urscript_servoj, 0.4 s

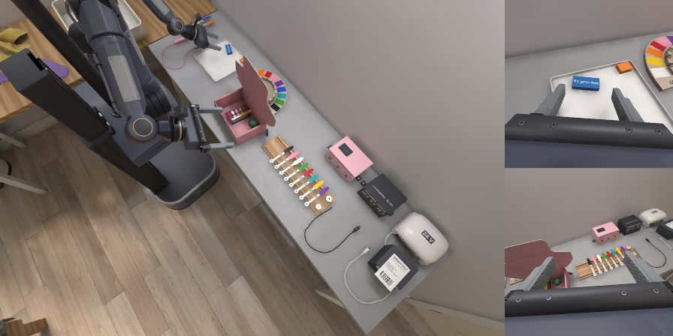R joints 99 -28 -16 127 67 77 67, 155 -490 429, 81 -37 -45, -43 -90 -3, 110. L joints 24 63 24 110 -7 -32 129, 566 93 75, 71 -40 -58, -48 -88 1, 74. Torso joints 570. Base. Camera -30 -807 1063, 24 25 -94, 73 -68 0
servoj([1.7197, -0.4911, -0.2746, 2.2095, 1.1673, 1.3500, 1.1642]) # right
rq_move(0) # right
servoj([0.4246, 1.1018, 0.4126, 1.9240, -0.1239, -0.5660, 2.2503]) # left
rq_move(84) # left
set_torso([0.570])
set_base([0.000, 0.000, 0.0000])

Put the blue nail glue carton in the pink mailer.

servoj([1.7198, -0.4912, -0.2744, 2.2099, 1.1678, 1.3492, 1.1640]) # right
servoj([0.4486, 1.1094, 0.4202, 1.9133, -0.1514, -0.5637, 2.2505]) # left
set_base([0.000, 0.000, 0.0001])
